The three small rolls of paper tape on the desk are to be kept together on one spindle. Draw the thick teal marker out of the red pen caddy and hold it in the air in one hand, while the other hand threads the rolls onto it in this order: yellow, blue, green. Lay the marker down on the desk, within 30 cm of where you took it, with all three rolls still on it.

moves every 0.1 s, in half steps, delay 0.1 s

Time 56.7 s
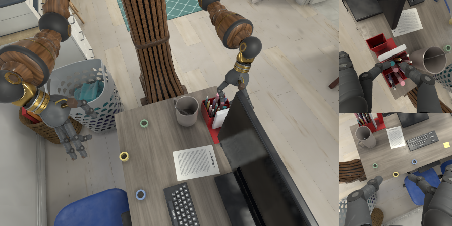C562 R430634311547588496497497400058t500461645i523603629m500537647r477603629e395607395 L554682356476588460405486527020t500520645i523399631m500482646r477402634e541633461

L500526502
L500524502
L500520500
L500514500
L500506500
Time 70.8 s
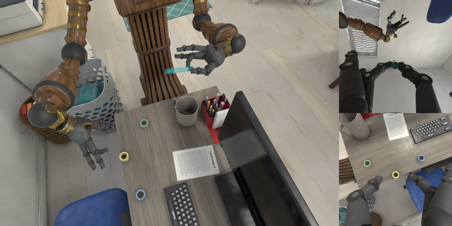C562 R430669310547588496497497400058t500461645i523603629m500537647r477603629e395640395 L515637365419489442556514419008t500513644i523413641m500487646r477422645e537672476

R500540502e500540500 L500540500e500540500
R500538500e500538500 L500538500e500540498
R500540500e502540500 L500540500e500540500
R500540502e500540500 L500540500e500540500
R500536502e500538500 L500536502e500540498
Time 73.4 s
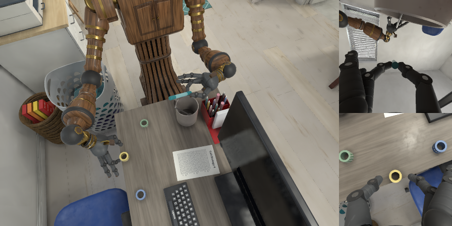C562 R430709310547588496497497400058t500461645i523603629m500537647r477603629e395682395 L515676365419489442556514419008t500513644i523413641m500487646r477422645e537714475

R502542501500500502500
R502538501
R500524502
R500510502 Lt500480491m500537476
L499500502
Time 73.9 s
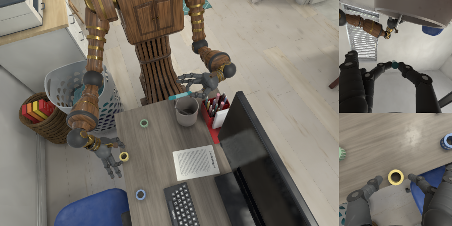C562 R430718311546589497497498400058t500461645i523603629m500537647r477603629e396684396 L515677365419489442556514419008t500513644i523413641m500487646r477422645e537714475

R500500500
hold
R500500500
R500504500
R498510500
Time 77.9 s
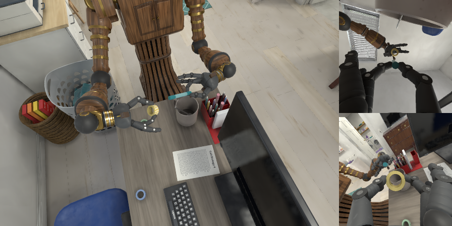C562 R477658336590528533519543412031t500474645i523579645m500523646r477579645e408680392 L515677366419489442556514419008t500513644i523413641m500487646r477422645e537714475

R548478529511496485500
R536492522506498492500
R523502517503500495500
R513506511
R508504506
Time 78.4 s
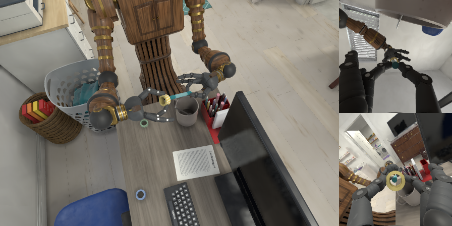C562 R487654343592516536525547415031t500474645i523579645m500523646r477579645e415685395 L515677366419489442556514419008t500513644i523413641m500487646r477422645e537714475

hold
hold
hold
R499502502
R499502504
R502504508
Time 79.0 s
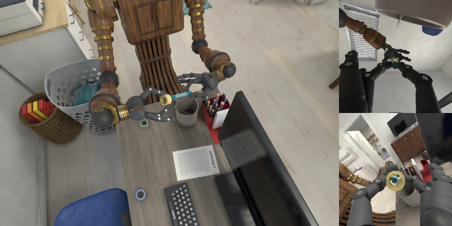C562 R488655343592516536525546415031t500474645i523579645m500523646r477579645e416686395 L515677366419489442556514419008t500513644i523413641m500487646r477422645e537714475

R505506511
R512510514498500500500
R518514516
R523518519
R526522522
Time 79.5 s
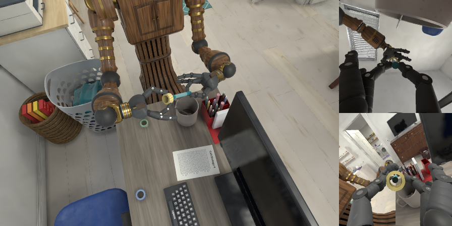C562 R490657346592517536525546415031t500474645i523579645m500523646r477579645e417689398 L515677366419489442556514419008t500513644i523413641m500487646r477422645e537714475

R531524525
R533526527
R535528526
R535528526
R533526527
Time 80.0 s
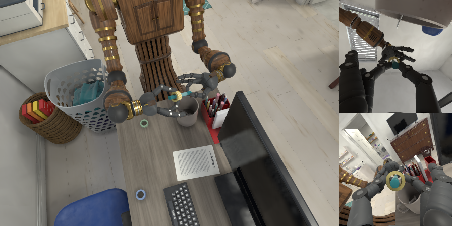C562 R499664353592517536525546415031t500474645i523579645m500523646r477579645e423695404 L515677366419489442556514419008t500513644i523413641m500487646r477422645e537714475

R533524525
R528522522
R523518517t500509497m500487496
R513512511t500503499m500495499
R506504507t500499500m500501500
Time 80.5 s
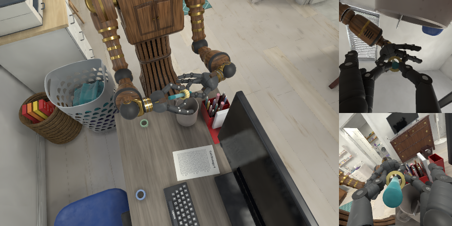C562 R507671359592517536525546415032t500474645i523579645m500523646r477579645e429699411 L515677366419489442556514419008t500513644i523413641m500487646r477422645e537714475

Rt500498500m500502500
R500500500t500497500m500503500
R500500500t500496500m500503500
Rt500489500i500512494m500512500r500512494
Rt500491500i500514492m500510500r500514492
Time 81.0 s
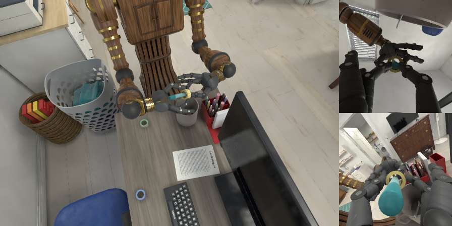C562 R508672360592517536525546415039t500470645i523579645m500527646r477579645e430700412 L515677366419489442556514419008t500513644i523413641m500487646r477422645e537714475

Ri500514492r500514492
Ri500513491r500513491
R498496499i500511492r500511492
R493492496
R482484486i500504496r500504496
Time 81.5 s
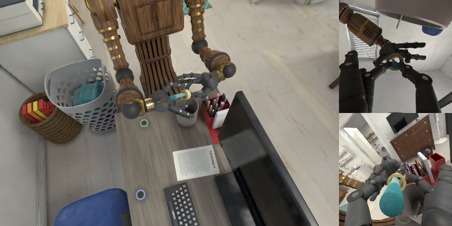C562 R507672360592517536525546415057t500462645i523598633m500536646r477598633e430700412 L515677366419489442556514419008t500513644i523413641m500487646r477422645e537714475

R467474475
R455464468i500502498r500502498
R447458462i500504496r500504496
R442454457i500504496r500504496
R441456455500502500500r500504496
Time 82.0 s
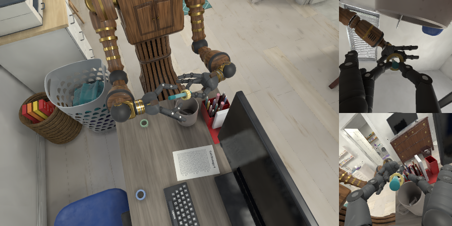C562 R498664352592517536525546415057t500462645i523600632m500536646r477600632e423694404 L515677366419489442556514419008t500513644i523413641m500487646r477422645e537714475

R440464451499506504500i500504496
R441478445498512509500i500504496
R443494438497520513500
R446512433496526517500
R454526431495528520500
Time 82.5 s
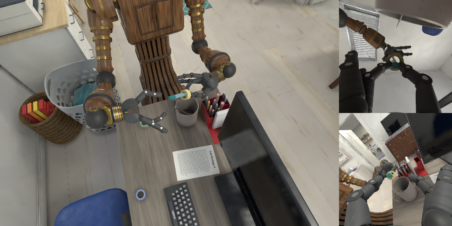C562 R481657335594525525511546412057t500462645i523600632m500536646r477600632e409683394 L515677366419489442556514419008t500513644i523413641m500487646r477422645e537714475

R464538431495530522500
R475546432495530522500
R482552434495530522500
R484556434493530522500
R484556434493530522500
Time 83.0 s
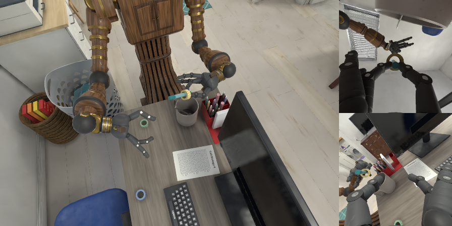C562 R473668318591542501482542411057t500462645i523600632m500536646r477600632e406682393 L515677366419489442556514419008t500513644i523413641m500487646r477422645e537714475

R479554433493530522500
R477552432493532522500
R475552432495532522500
R473552433495530522500
R473550434493530522500
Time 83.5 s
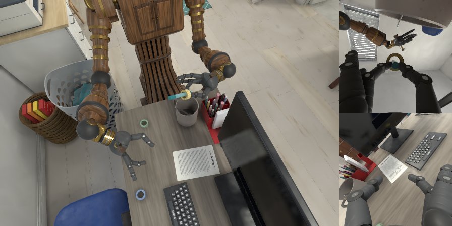C562 R467683298577558474450530419057t500461645i523600632m500537646r477600632e409681392 L515677366419489442556514419008t500513644i523413641m500487646r477422645e537714475

R476550438491532523500
R479554441491532523500
R479554441493530522500
R480554443493530520500
R476552446491530521500
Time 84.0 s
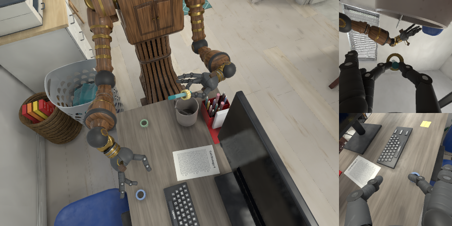C562 R459698280553570452425513435057t500461645i523600632m500537646r477600632e415679390 L515677366419489442556514419008t500513644i523413641m500487646r477422645e537714475

R478554454493526520500
R483552463494522516500
R490550478496514509500
R495546489497506505500
R497534497499504502500
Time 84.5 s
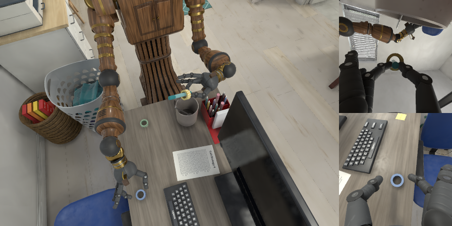C562 R454713269531573439413497451057t500461645i523600632m500537646r477600632e421676388 L515677366419489442556514419008t500513644i523413641m500487646r477422645e537714475

R500522500
R502510501
R502502501
hold
hold
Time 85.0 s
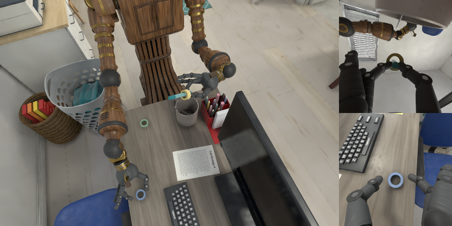C562 R453719268530573438412496453057t500461645i523600632m500537646r477600632e422676389 L515677366419489442556514419008t500513644i523413641m500487646r477422645e537714475

hold
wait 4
R500502500
R500508500
R500518500
R500528500500498500500
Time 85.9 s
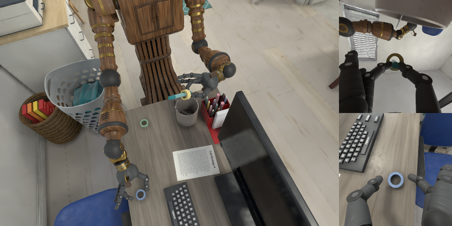C562 R453720268530573438412496453057t500461645i523600632m500537646r477600632e422675389 L515677366419489442556514419008t500513644i523413641m500487646r477422645e537714475

R500528500
R500524502t500504500i500503497m500496500r500503497
R500516502t500512500m500488500
R500508500
R500502500t500512500m500488500r500503497
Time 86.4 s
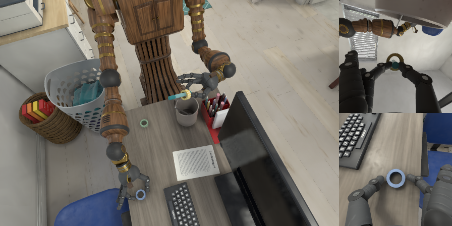C562 R453726268530573439412496452046t500467645i523599632m500530647r477600632e422675388 L515677366419489442556514419008t500513644i523413641m500487646r477422645e537714475

Rt500502500m500497500
Rt500505499i500502498m500491498r500501499
Rt500510497i500499501m500484495r500498501
Rt500513496i500495504m500481493r500495504
Ri500494504r500495504
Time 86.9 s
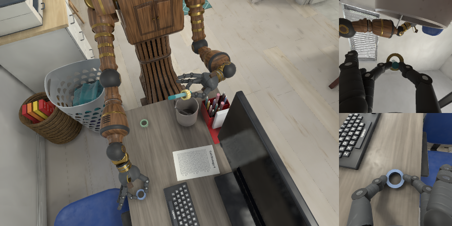C562 R454727268530573439412496452033t500473645i523597634m500524646r477596635e422674388 L515677366419489442556514419008t500513644i523413641m500487646r477422645e537714475

Rt500514496i500494504m500481494r500496503
R500494500i500494504r500497502
R500486502i500493504
R502468510500500498500
R506450517500498498500i500494504r500498501
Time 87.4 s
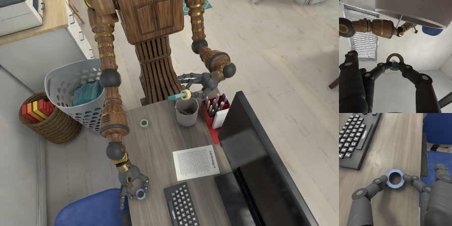C562 R454725268530573439412496452032t500473644i523587640m500524646r477589640e422675388 L515677366419489442556514419008t500513644i523413641m500487646r477422645e537714475

R513434528500494494500i500493503r500498501
R520428538503488487500i500495503r500497502
R524432546503480479500i500497501r500496502
R525438550502474475500i500497501
R524442554503472472500
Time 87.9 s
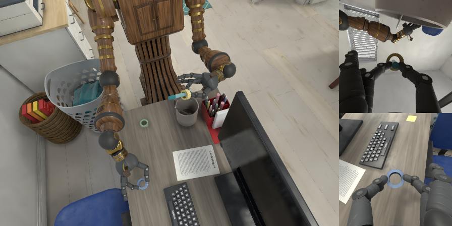C562 R459707278545569444418507443032t500474644i523580644m500524646r477585642e418683393 L515677366419489442556514419008t500513644i523413641m500487646r477422645e537714475

R524444556505472472500r500497501
R523444558503472472500
R523442560503472470500r500496502
R523442560503470470500r500496502
R524442562503470470500
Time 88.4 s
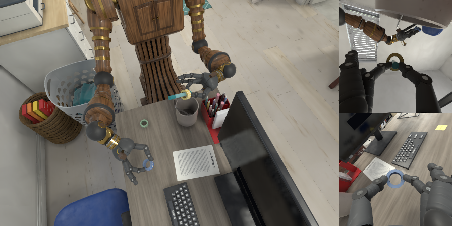C562 R466692294573556461439527425032t500474644i523578645m500524646r477581644e409687397 L515677366419489442556514419008t500513644i523413641m500487646r477422645e537714475

R524444564503472470500
R522444565503472470500
R520442563503472470500
R520442563503472470500
R518444564503472470500
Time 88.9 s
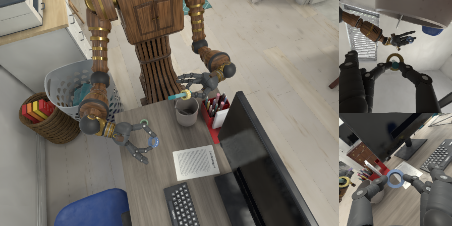C562 R472676312592534483469541414032t500474644i523578645m500524646r477578645e403689399 L515677366419489442556514419008t500513644i523413641m500487646r477422645e537714475

R518444564503472470500
R520446565503472470500
R525450566503472470500
R529454567501472471500
R530458565502474473500
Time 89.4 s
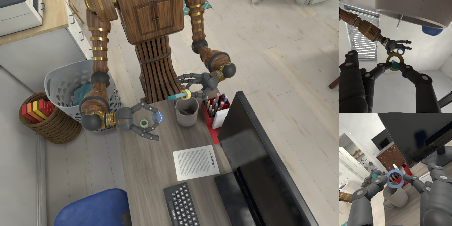C562 R478661331599508509504547412032t500474644i523578645m500524646r477578645e402691401 L515677366419489442556514419008t500513644i523413641m500487646r477422645e537714475

R530470556501480479500
R526482545501486485500
R522496532500490492500
R517504520
R511506512500498498500
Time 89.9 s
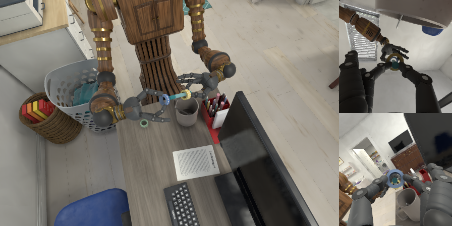C562 R485656344597494523523546414032t500474644i523578645m500524646r477578645e408695405 L515677366419489442556514419008t500513644i523413641m500487646r477422645e537714475

R506504507
hold
hold
R500500500
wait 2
R500500502
R503502503
R507504504
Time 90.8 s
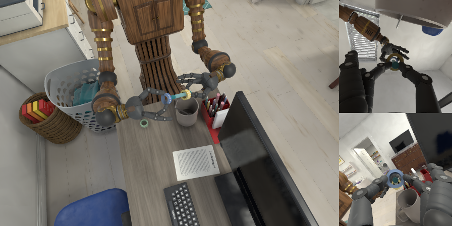C562 R487657345597493524524545414032t500474644i523578645m500524646r477578645e409697406 L515677366419489442556514419008t500513644i523413641m500487646r477422645e537714475

R510508508500502500500
R515512513
R518514516
R523518519
R528520520
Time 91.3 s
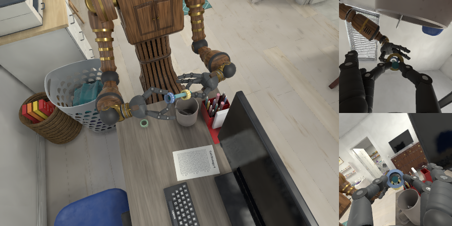C562 R490659347597493523523545414032t500474644i523578645m500524646r477578645e411699409 L515677366419489442556514419008t500513644i523413641m500487646r477422645e537714475

R531522523
R533526527
R533526527
R533526525
R528522522
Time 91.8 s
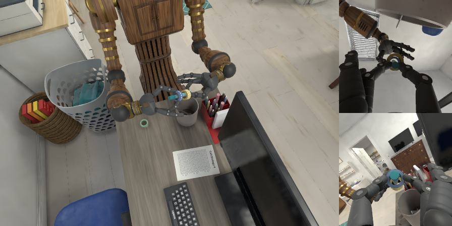C562 R498666354597493523523545414032t500474644i523578645m500524646r477578645e418704415 L515677366419489442556514419008t500513644i523413641m500487646r477422645e537714475

R521516518t500510498m500485496
R513510509t500503499m500495499
R507504504t500499500m500501500
Rt500498500m500502500
Rt500497500m500503500
